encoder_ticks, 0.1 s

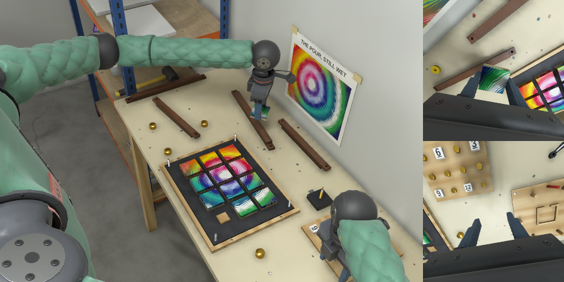R joints 72 60 -90 118 -106 80 63, 652 -288 113, 0 0 -100, -6 -100 0, 57. L joints 58 41 -62 92 66 -95 -7, 836 255 111, 0 0 -100, -78 -63 0, 53. Torso joints 781. Base. Camera 144 -589 1029, 37 61 -70, 85 -52 -1
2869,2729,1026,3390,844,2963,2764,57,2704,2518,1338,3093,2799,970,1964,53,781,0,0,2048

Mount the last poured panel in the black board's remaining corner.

2869,2729,1026,3390,844,2964,2764,57,2707,2530,1299,3181,2810,974,1788,43,780,0,0,2048
